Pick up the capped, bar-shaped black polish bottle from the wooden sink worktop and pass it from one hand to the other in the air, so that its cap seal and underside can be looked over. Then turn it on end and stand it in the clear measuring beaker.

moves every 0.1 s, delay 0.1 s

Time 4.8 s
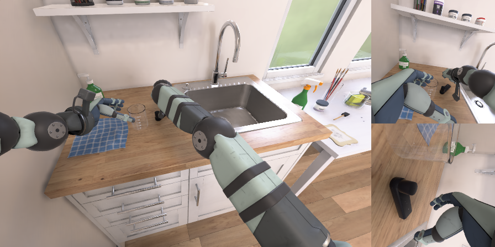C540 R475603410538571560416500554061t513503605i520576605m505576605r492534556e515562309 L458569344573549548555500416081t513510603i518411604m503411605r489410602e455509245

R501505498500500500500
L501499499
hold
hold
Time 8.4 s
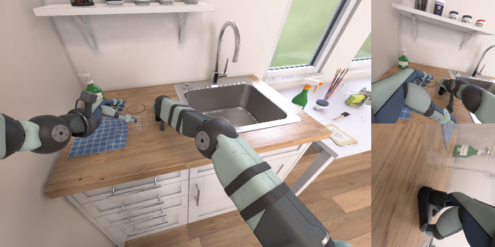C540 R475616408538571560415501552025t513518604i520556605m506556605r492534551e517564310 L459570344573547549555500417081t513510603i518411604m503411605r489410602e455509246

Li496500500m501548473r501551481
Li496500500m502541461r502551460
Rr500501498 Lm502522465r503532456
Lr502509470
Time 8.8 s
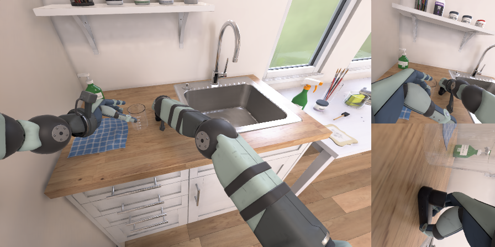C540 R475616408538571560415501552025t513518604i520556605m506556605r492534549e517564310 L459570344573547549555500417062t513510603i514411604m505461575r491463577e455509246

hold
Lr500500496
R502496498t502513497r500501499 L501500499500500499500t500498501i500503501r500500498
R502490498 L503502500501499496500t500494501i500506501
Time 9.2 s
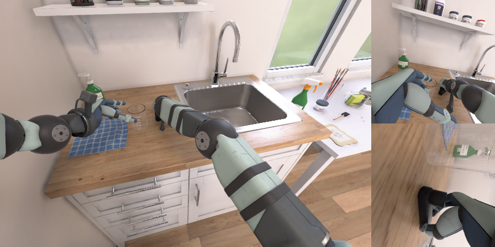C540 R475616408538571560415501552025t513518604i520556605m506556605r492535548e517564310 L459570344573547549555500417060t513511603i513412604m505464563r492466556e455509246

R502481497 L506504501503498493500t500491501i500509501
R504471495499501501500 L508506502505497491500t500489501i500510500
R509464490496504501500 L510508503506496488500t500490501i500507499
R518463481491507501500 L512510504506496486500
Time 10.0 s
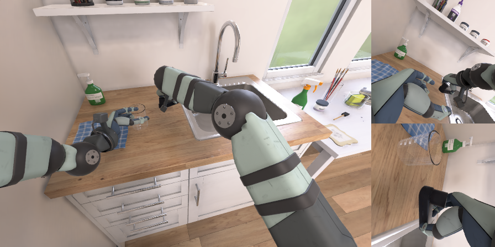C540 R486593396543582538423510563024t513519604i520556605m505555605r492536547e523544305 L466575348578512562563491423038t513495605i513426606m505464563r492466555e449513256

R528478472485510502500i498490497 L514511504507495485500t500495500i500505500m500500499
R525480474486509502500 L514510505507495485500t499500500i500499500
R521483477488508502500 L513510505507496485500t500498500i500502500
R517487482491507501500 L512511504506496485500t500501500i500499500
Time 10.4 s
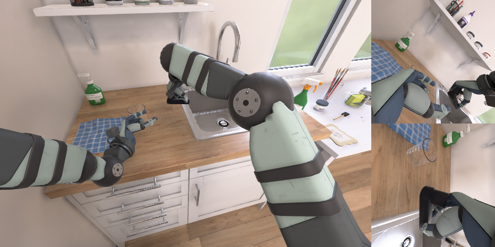C540 R497584384544589514433523570024t513519604i520556605m505555605r492536547e528535301 L472579350573488567566485426034t513493605i513429606m505464562r492466555e446520265

R513490486493505501500 L512511504506495485500
R509493490495504501500t501513497i499492498m500495498 L512510504507495485500
R506496493497503500500t501512497 L514508507506496487500
L518502512505497490500
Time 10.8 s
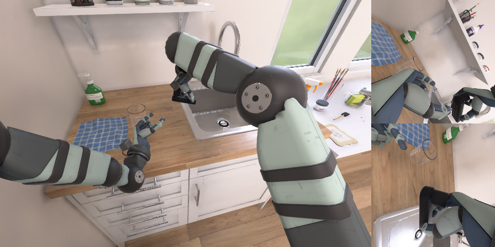C540 R502581378543590502437528573024t513519604i520556605m505555605r492536547e531532300 L477584353563466570566476429035t513493605i513429606m505464562r492466555e439532276

Ri499492498 L518495515503498494500
R500499498 L515492515501499497500
L511491513
L508493509
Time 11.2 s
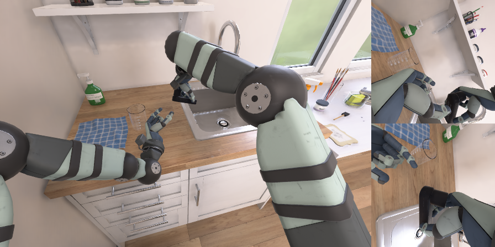C540 R503580378543590501438529573024t513519604i520556605m505555605r492536547e530531299 L484581360558458570566473430035t513493605i513429606m505464562r492466555e433544283

L506495505
L503497502
hold
hold
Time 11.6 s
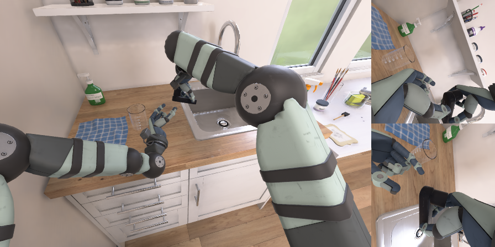C540 R503580378543590501438529573024t513519604i520556605m505555605r492536547e530531299 L486580362558458570566473430035t513493605i513429606m505464562r492466555e432545284

hold
hold
Rt500513497m500496499
hold
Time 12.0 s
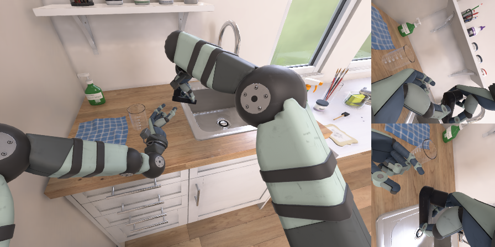C540 R503580378543590501438529573024t513519604i520556605m505555605r492536547e530531299 L486580362558458570566473430035t513493605i513429606m505464562r492466555e432545284

hold
L502498501500502499500t500498500i500501500
L504497504500504498500t500496500i500503500
L507494508500506496500
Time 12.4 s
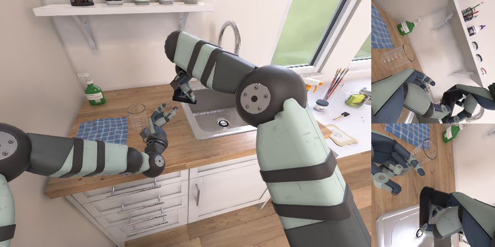C540 R503580378543590501438529573024t512519604i520556605m505555605r492536547e530531299 L487579363559458569564473428034t513493605i513429606m505464562r492466555e433544284

L509492511499508495500t500496500i500503500
L509493509499507496500t500496500i500504500e509497500
L507494506t500496500i500505500
L505495504t500496500i500505500
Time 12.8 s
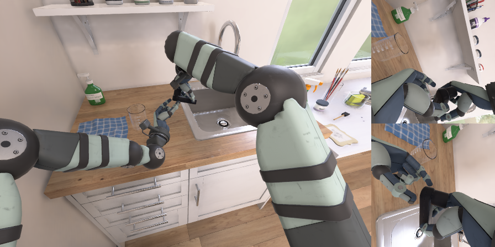C540 R503580378543590501438529573024t512519604i520556605m505555605r492536547e530531299 L490577367563455563555468423027t513488605i513433606m505464562r492466555e436542283

L502497502t500496500i500506500
Lt500496500i500506500
L500499499t499496500i499506500
Lt499495500i499507500
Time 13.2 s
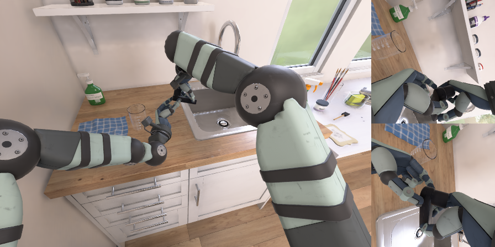C540 R503580378543590501438529573024t512519604i520556605m505555605r492536547e530531299 L491576368563455563555468423019t513484605i513440606m505464562r492466555e437543284

Lt500495500i500507500
Rt502512497 Lt500499499i500503499
Lt500494499i501508498
Lt501488497i502512496m500500498r500500498
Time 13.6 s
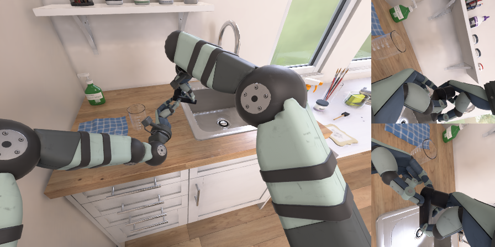C540 R503580378543590501438529573024t512519604i520556605m505555605r492536547e530531299 L491576368563455563555468423016t512482605i512443606m505464562r492466555e436543284

Lt501484496i502515495m500500497
Lr500500497
Lt501484496i502515495m500500497
Rt502510499i499494499m500497499 Lm500500497r500500498
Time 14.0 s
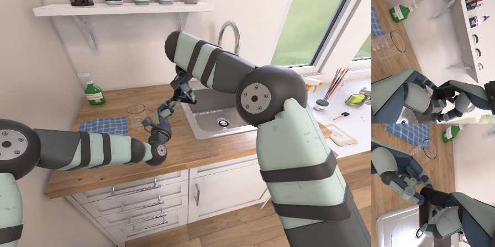C540 R503580378543590501438529573024t512519604i520556605m505555605r492536547e530531299 L491576368563455563555468423014t513481604i512445605m506463559r492466553e436543284

Rt500503500i500498500m500499500 Lr500500498
R500498498t500499500i500501500m500501500 L500498499
L500497499m500500497r500500498
R500498499i500501500m500501500
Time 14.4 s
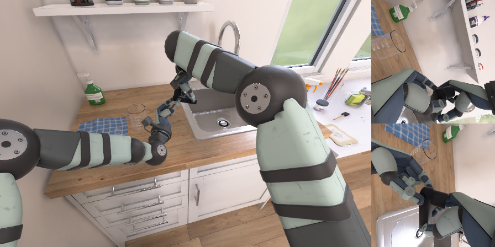C540 R502580378543590501438529573027t512517605i520557606m505556605r492536547e530531299 L491575368563455563555468423014t512481604i512445605m506463556r492466551e436543284

R504499501t500499500i500501500m500501500 Lr500500498
R510500504t500497500i500503500m500503500
R518499508t500493500i500508500m500509500r500499502 Lt502485496m500499499r500499498
R524496511t500491500i500510500m500512500r500499504 L500498500
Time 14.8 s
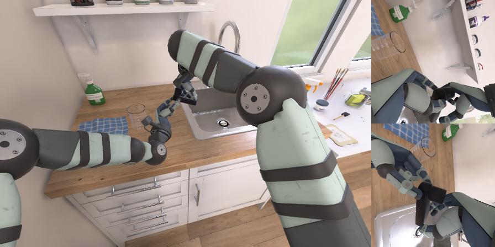C540 R505580380543590501438529573031t512516604i520559606m505558605r492536547e531532300 L491575368563455563555468423014t512481604i512445605m506463554r492466549e436543284

R529488509t500489500i500512500m500513500r500500505 L498494503499500503500
R531480504t500491500i500510500m500511500r500499505 L495488507497501506500
R525474498t500495500r500499504 L491483511496501510500m500500499r500499499
R518473493r500499503 L488479514494501512500
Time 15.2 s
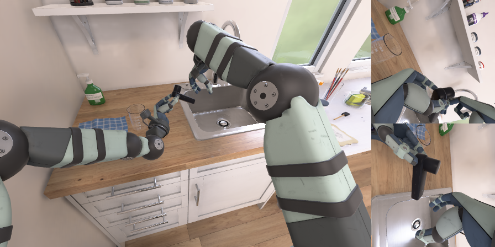C541 R518573384543590501438529573056t512504605i520573606m505572605r492535553e535531300 L490572371566461564557470423014t512480604i512445605m506462553r492465548e434542282

R512478492500500500500 L485476516493501514500
R509482493r500500501 L482476516492501516500
R507488495m501500500r500500501 L481478515492501516500
R504492496 L481480514492500516500
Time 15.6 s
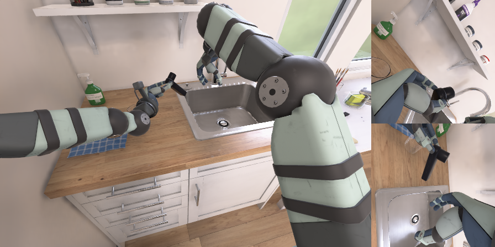C540 R523564382543590501438529573058t512503604i520574606m505574605r492534555e537528298 L484563379573484566561475425014t513480604i512445605m506462552r492464547e430535277

R502496497 L480482512492500517500
L479484510492501517500
L477487507492501516500
L476491505492501516500
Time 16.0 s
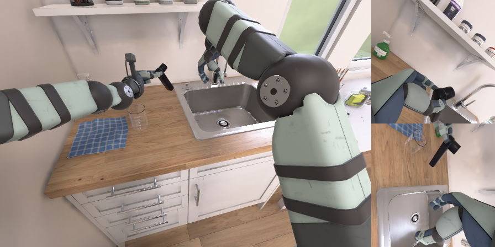C540 R524563381543590501438529573058t512503604i520574606m506574605r492534555e537527297 L475557385575511565566482427014t513480604i512445605m506462552r492464547e431529272

L475494503493501516500
L474497501493501516500
L473500499492501516500
L472504497492501516500
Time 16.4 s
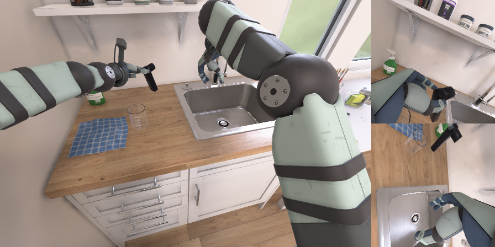C540 R524563381543590501438529573058t512503604i520574606m506574605r492534555e537527297 L463556386570536561568491428014t513480604i512445605m506462552r492464547e432526269

L473508495493501515500
L476512494494501513500
L481515495496501509500
L486517496497500506500
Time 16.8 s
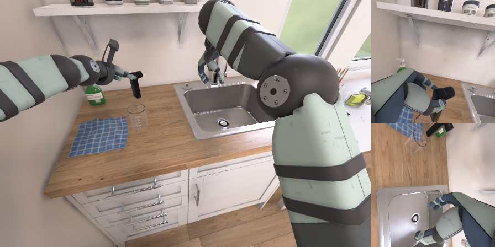C540 R524563381543590501438529573058t512503604i520574606m506574605r492534555e537527298 L451562385561556556568498427014t513480604i512445605m506462552r492464547e432525268

L490515496498500505500
L494510497498500504500
hold
L500500498500500500500
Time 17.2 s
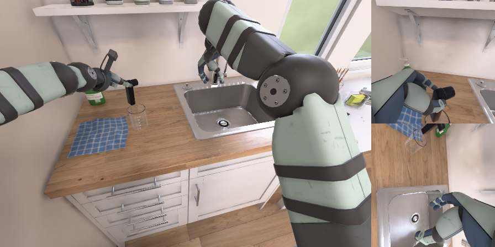C540 R524563381544590501438529573058t512503604i520574606m506574605r492534555e537527297 L448568384557562554568500427014t513480604i512445605m506462552r492464547e431525268

hold
hold
L500503498501501498500
L499509498501503497500
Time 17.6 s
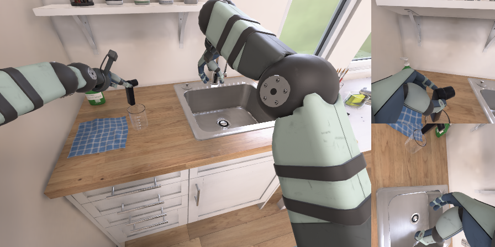C540 R524563381543590501438529573058t512503604i520574606m506574605r492534555e537527297 L448568384558561554568500427014t513480604i512445605m506462552r492464547e431525268

L499518498500505496500
L499526498501505495500
L499534498501503496500
L500538499
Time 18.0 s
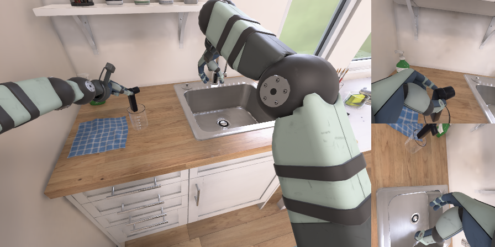C540 R524563381543590501438529573058t512503604i520574606m506574605r492534555e537527298 L447577383565557550563497423014t513480604i512445605m506462552r492464547e425529270

L500533499500501500500
L501527498
R501499498 L501519498
L500515498
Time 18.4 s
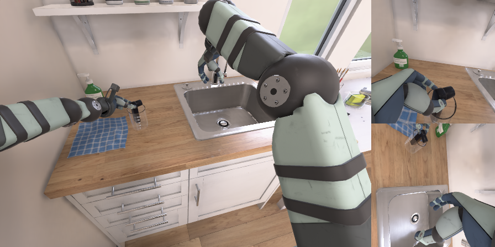C540 R524563381543590501438529573058t512503604i520574606m506574605r492534555e537527297 L447591383566557550562496422014t513480604i512445605m506462552r492464547e423535274

L500509499
L500505499
L501503499
L501502498
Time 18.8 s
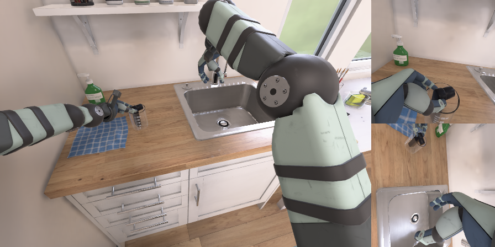C540 R524563381543590501438529573058t512503604i520574606m506574605r492534555e537527297 L447595383566557550562496422014t513480604i512445605m506462552r492464547e422537275

hold
L500500499
hold
hold
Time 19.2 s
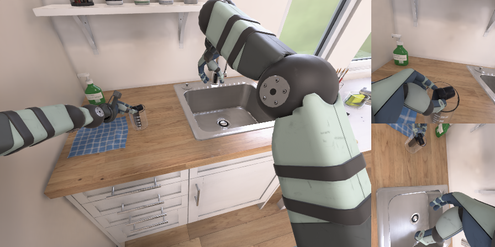C540 R524563381543590501438529573058t512503604i520574606m506574605r492534555e537527298 L447596383566557550562496422014t513480604i512445605m506462552r492464547e422537276

Lt501490498i501510497
Lt500497499i500503499
Lt500501500i500499500
L500498499
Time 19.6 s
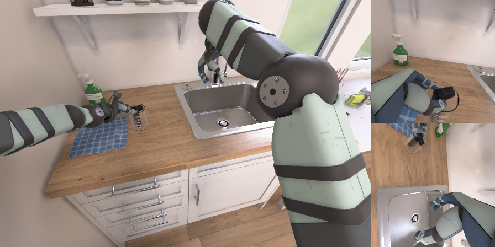C540 R524563381543590501438529573058t512503604i520574606m506574605r492534555e537527298 L447596383566557550562496422016t513482604i512444605m506462552r492464547e422537276

L500493499i500499500
L500487499t500501500i500499500
L501479498t500503500i500496500m500500501r500500501
L503471496t500502500i500495500m500501505r500501504
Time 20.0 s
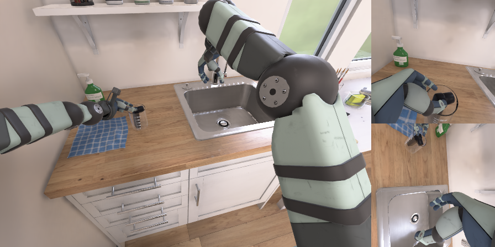C540 R524563381544590501438529573058t512503604i520574606m506574605r492534555e537527297 L447592383566557550562496422017t513482604i512443605m506462552r492464547e423536275

L507461493t500501500m500502506
L511456489t500499500m500501506r500501505
L512461488m500500505r500501505
L511470490m500499504
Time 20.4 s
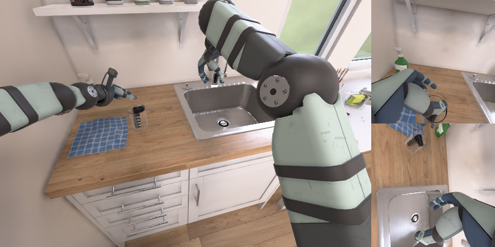C540 R524563381544590501438529573058t512503604i520574606m506574605r492534555e537527297 L451575380566557550562496422020t513484604i512438605m506464559r492466552e425528269

L508479492
L506485494r500500501
L503492496r500500501
hold
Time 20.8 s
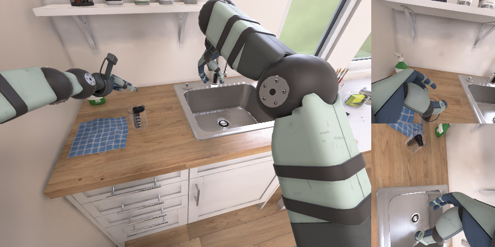C540 R524563381543590501438529573058t512503604i520574606m506574605r492534555e537527298 L454567377566557550562496422020t513483604i512438605m506463562r492466555e427523265

hold
hold
hold
hold
hold
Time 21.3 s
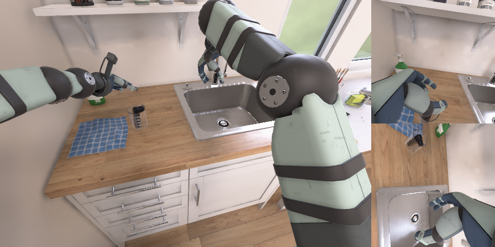C540 R524563381544590501438529573058t512503604i520574606m506574605r492534555e537527298 L454567377566557550562496422020t513483604i512438605m506463562r492466555e427523264

hold
hold
hold
hold
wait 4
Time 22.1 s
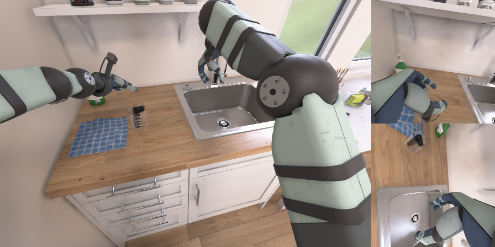C540 R524563381543590501438529573058t512503604i520574606m506574605r492534555e537527298 L454567377566557550562496422020t513483604i512438605m506463562r492466555e427523264

hold
hold
hold
hold
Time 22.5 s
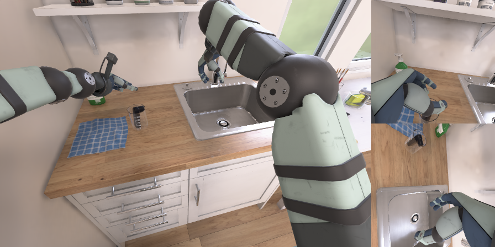C540 R524563381543590501438529573058t512503604i520574606m506574605r492534555e537527298 L454567377566557550562496422020t513483604i512438605m506463562r492466555e427523264

done
